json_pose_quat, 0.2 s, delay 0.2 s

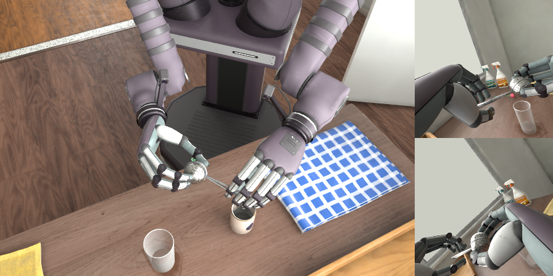R 709 145 229, 32 94 -15, 94 -29 19, 38, tips 16 12 140, 21 65 141, 4 66 141, -12 59 136, -27 61 121. L 717 233 218, 54 -42 -73, -79 4 -61, 19, tips 15 -25 139, 21 -59 140, 4 -59 141, -13 -60 136, -28 -62 121. Camera 1062 298 807, -59 -21 -78, -33 94 0
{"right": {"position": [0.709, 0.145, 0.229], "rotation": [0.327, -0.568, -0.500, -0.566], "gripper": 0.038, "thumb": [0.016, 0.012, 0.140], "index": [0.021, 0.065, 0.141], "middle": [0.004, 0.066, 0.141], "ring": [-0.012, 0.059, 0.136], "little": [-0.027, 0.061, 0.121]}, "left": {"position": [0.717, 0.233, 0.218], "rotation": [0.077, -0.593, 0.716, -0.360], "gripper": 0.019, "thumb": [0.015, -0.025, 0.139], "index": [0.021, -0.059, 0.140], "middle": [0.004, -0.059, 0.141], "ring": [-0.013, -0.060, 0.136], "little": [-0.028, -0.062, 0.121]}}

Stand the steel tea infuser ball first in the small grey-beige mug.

{"right": {"gripper": 0.023, "thumb": [0.016, 0.022, 0.139], "index": [0.020, 0.059, 0.139], "middle": [0.004, 0.061, 0.140]}, "left": {"position": [0.716, 0.233, 0.218], "gripper": 0.004, "thumb": [0.015, -0.032, 0.139], "index": [0.021, -0.051, 0.140], "middle": [0.004, -0.050, 0.141], "ring": [-0.013, -0.051, 0.136], "little": [-0.028, -0.051, 0.121]}}
